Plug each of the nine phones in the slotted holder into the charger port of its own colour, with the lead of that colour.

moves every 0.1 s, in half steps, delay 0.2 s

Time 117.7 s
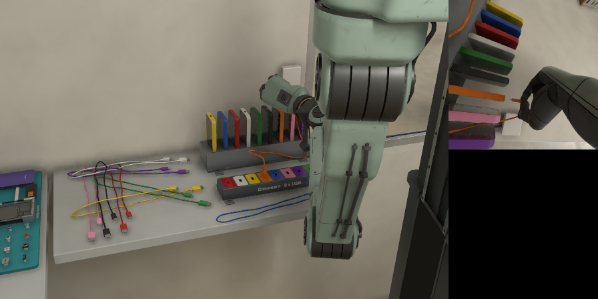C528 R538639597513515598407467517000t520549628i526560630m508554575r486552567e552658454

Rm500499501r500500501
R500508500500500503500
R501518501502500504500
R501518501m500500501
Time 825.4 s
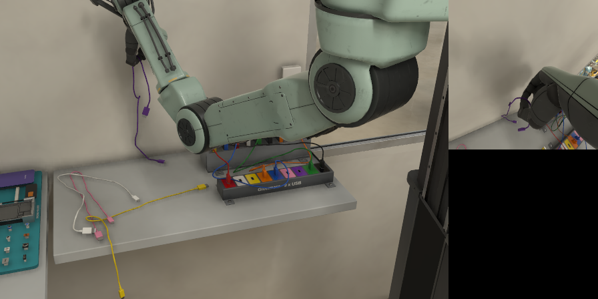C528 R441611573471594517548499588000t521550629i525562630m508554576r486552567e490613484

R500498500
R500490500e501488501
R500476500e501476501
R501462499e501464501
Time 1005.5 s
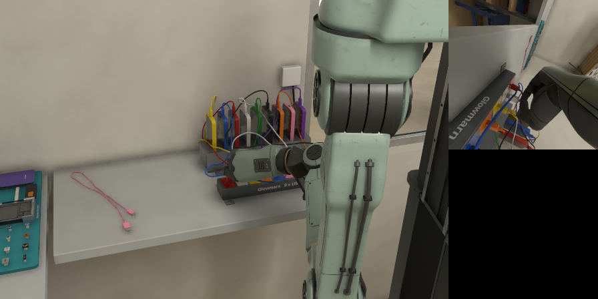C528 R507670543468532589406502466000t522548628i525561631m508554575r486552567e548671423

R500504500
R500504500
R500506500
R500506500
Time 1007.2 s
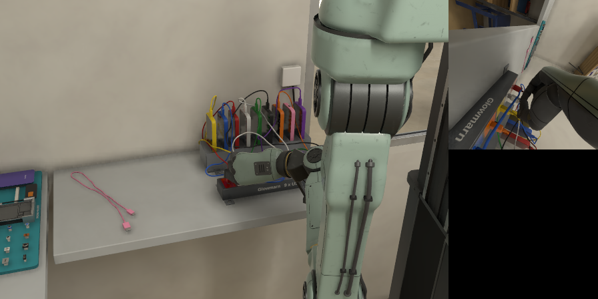C528 R508672544468531590406502466000t522548628i525561631m508554575r486552567e548671422

hold
hold
R500502500
R500496500
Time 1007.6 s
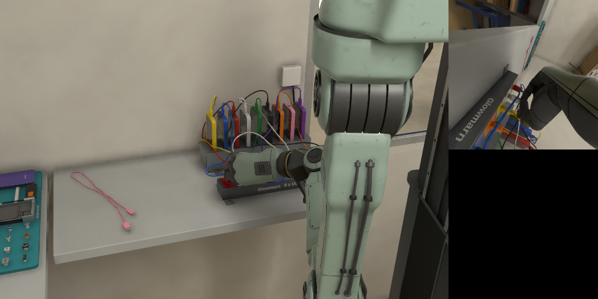C528 R508672543468531590406502466000t522548628i525561631m508554575r486552567e548671422

R500494500
R500496500
R500496500
R500498500
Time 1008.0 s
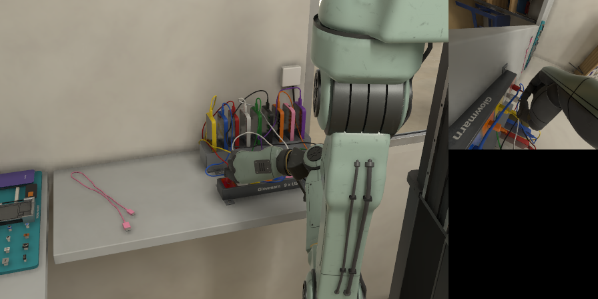C528 R508671543468532589406502466000t522548628i525561631m508554575r486552567e548671422

R500502500
R500504500
R500504500
R499506499
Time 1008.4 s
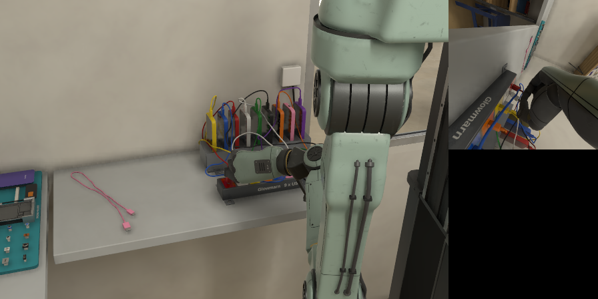C528 R508671543468531589406502466000t522548628i525561631m508554575r486552567e548671422

R499506499
R500506500
R500506500
hold
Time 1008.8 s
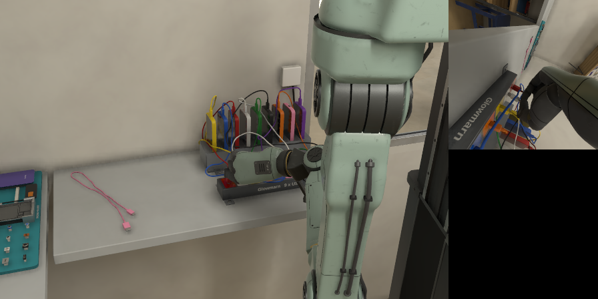C528 R508671543468531590406502466000t522548628i525561631m508554575r486552567e548671422

hold
R500500500
R500494500
R500494500
R500494500
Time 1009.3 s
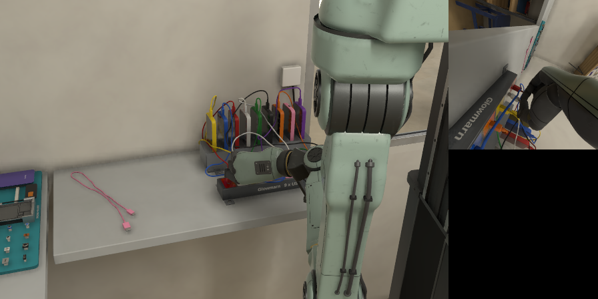C528 R508671543468531589406502466000t522548628i525561631m508554575r486552567e548671422

hold
hold
hold
hold
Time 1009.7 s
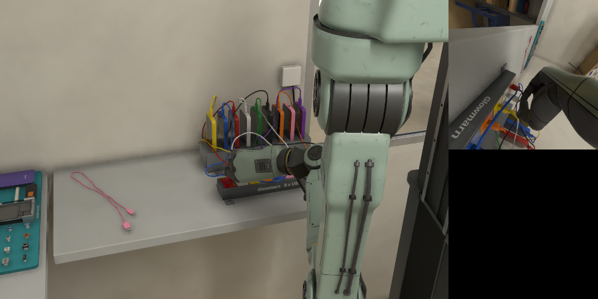C528 R508670543468532589406502466000t522548628i525561631m508554575r486552567e548671422

hold
hold
hold
R503502500
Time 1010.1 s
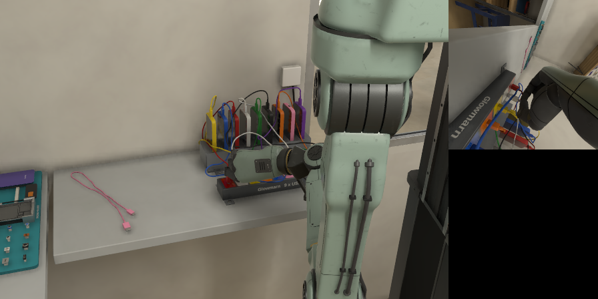C528 R508670543468531589406502466000t522548628i525561631m508554575r486552567e548671422

R503504500
R500504500
R500504500
R500504500
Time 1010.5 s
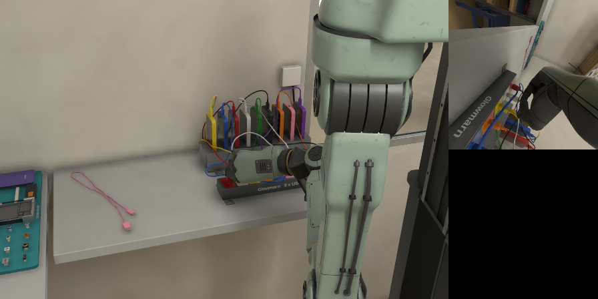C528 R508670543468531589406502466000t522548628i525561631m508554575r486552567e548671422

R500506500
R500506500
R499508499
R499510499
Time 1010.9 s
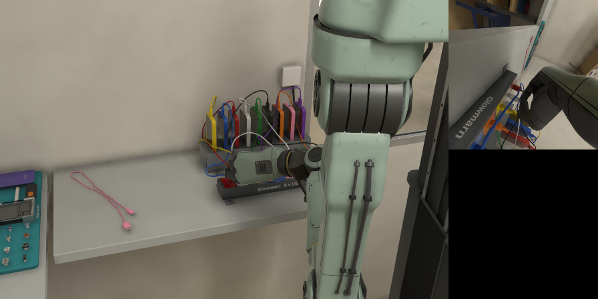C528 R508671543468531590406502466000t522548628i525561631m508554575r486552567e548671422

hold
R499506499500500500500
hold
hold
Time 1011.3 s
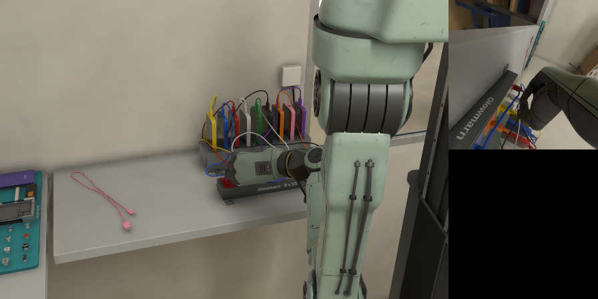C528 R508671543468531590406502466000t522548628i525561631m508554575r486552567e548671422

R500510497
R500514497
R500516497
R499518499
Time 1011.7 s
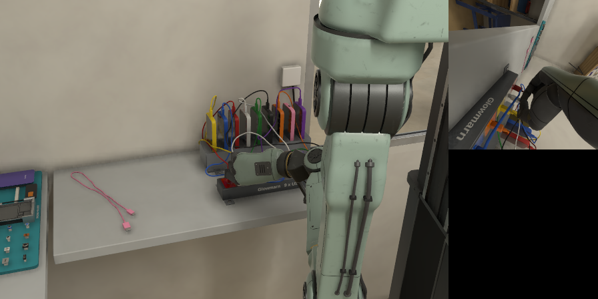C528 R508672543468531590406502466000t522548628i525561631m508554575r486552567e548671422

R499518499
Ri507472475
hold
hold
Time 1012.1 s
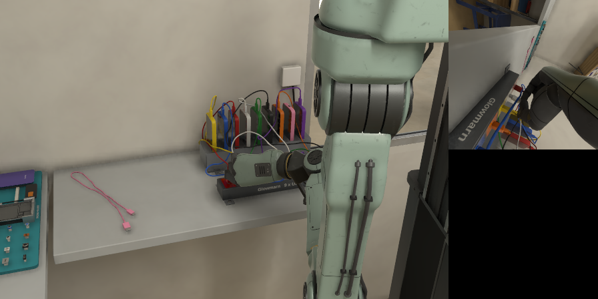C528 R508672544468530590406503466000t522548628i525561631m508554575r486552567e548671422

hold
hold
hold
hold
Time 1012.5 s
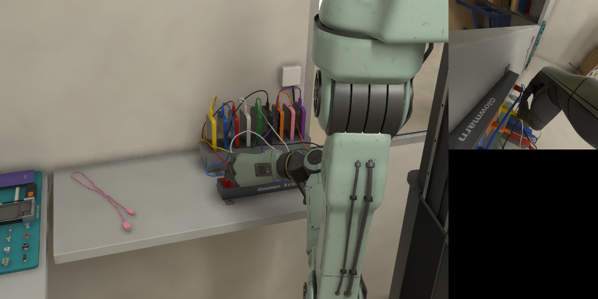C528 R508672544468530590406503466000t522548628i525561631m508554575r486552567e548671422

hold
hold
hold
hold
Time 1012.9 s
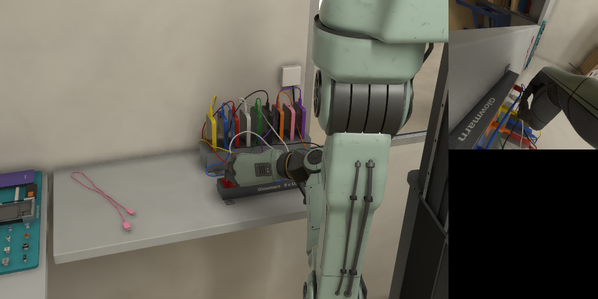C528 R508672544468530590406503466000t522548628i525561631m508554575r486552567e548671422

hold
hold
hold
hold
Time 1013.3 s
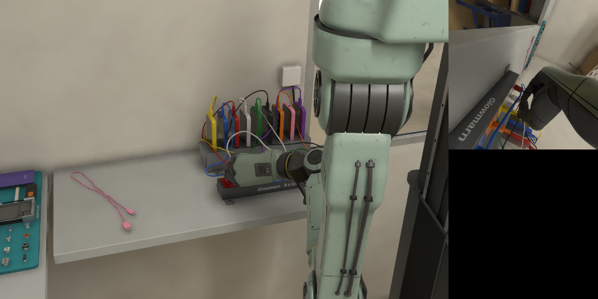C528 R508672544468530590406503466000t522549628i525561631m508554575r486552567e548671422

hold
hold
hold
hold
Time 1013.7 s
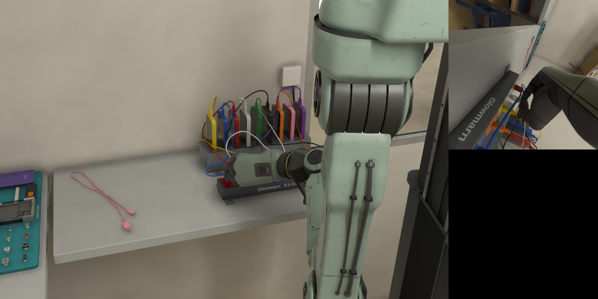C528 R508672544468530590406503466000t522549628i525561631m508554575r486552567e548671422

hold
hold
hold
hold
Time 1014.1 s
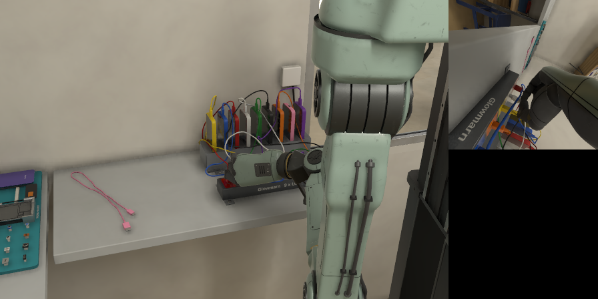C528 R508672544468530590406503466000t522549628i525561631m508554575r486552567e548671422

R500506497t506527480i507473476
R501496499500500500500
R500488500
R500482500500500500500t502507496i501494495m500500501r500500501
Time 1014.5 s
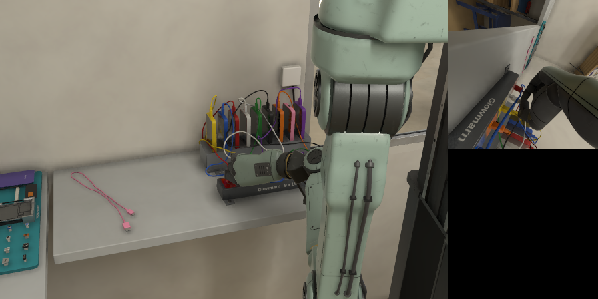C528 R508672543468531590406503466000t521549628i525560630m508554575r486552567e548671422

R499488501493504496500m500499504r500499503
R498496506484508494500t503512494i502490493m500499505r500498504
R496496507480510493500t506524483i506478481m500501499r500500499
R499498507481510491500t505520487i505481485m500500497r500501497
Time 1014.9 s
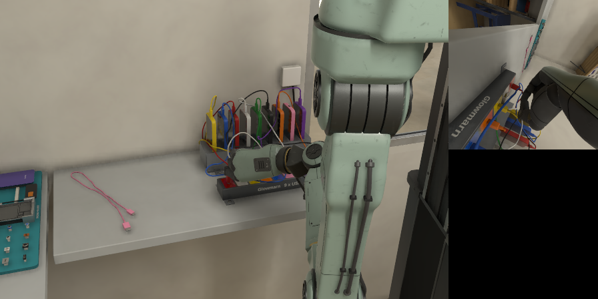C528 R508670544471535589405503468000t521549627i525561630m508553578r486551569e548671423

R499500504488506495500t504515490i504485489m500500497r500501497
R499500501496502499500t503510493i503490492m500501497r500501497
Rt502506495i502494495m500501497r500501497
Rt502501498i502499498m500501497
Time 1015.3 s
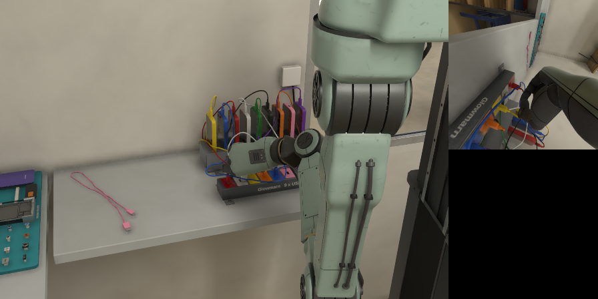C528 R508670545478546586404504473000t521550627i525561630m508553576r486551567e548671427

Rt501497501i501503501m500501497r500501498
Rt501497501m500500502r500500502
Rt500497501i499502501m500499505r500499505
Rt501503498i501496498m500498508r500498507
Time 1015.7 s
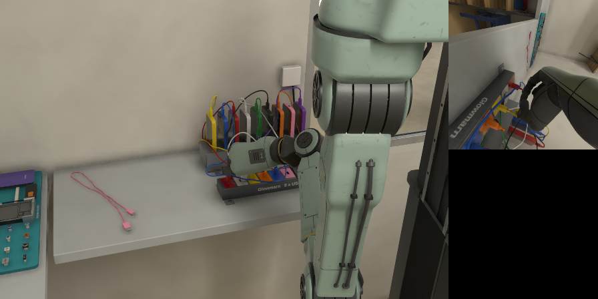C528 R508670545478546586404504473000t522547627i527563630m508555572r486552564e548671427

Rt503516491i503485490m500499506
R500490500t505526483i505476481m500500502r500499502e500490500
R500476500i505479483m500501497r500501497e500476500
R501460499t504519487i505483487e500464500
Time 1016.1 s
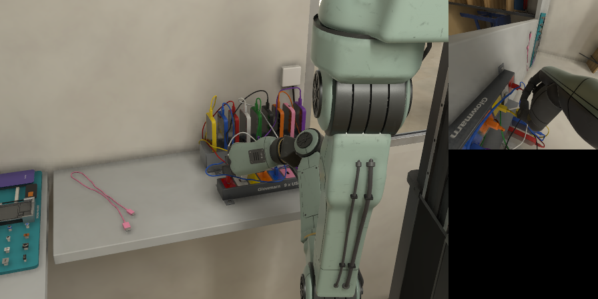C528 R508670545478546586404504473000t522549626i526561628m508553580r486550571e548671427

R501450499t503515490i504486490m500500497e500460503
R500450500t502510493i503490493m500501497r500501497e499460504
R499460501t502506496i503494496m500501497r500501497e499460501
R500462500t501501498i502499499m500501497e500460500
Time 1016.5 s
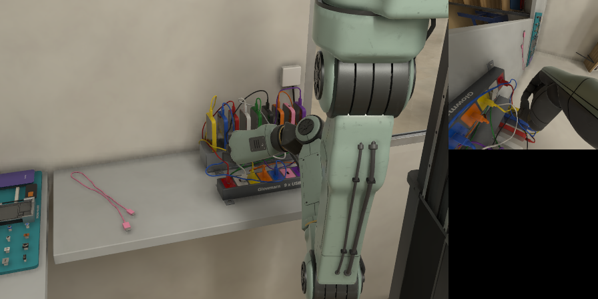C528 R508660545478546586404504473000t522549626i526562628m508554576r486551568e548664428

R500462500t500497500i501503501m500501497r500501497e500460500
R500468500t499495501i498506502m500500499r500501500e500460497
R500480500m500499504r500499503e500468494
Rt501503499i500497498m500498507r500498506
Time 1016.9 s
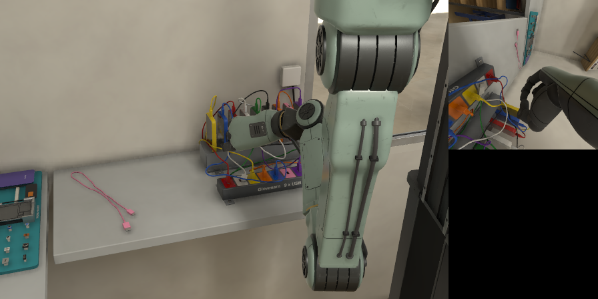C528 R508652545478546586404504473000t522547625i528563629m508555572r486552565e548655428

Rt500495502i498504501m499498516r500496514
Rt500500502i498500501r500497512
Rt500499502i499501502
Rt500502501i500498501m500500503
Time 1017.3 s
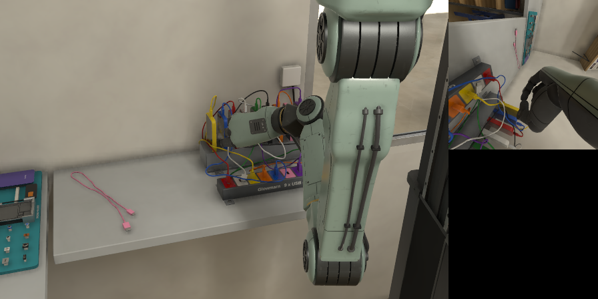C528 R508650545478546586404504473000t522544627i526566629m508552584r487549574e548651427

Rt500503500i500498500
R499504501t500495501i498507500
R495510506t500491501i498511500
R488520516t500488501i498513500
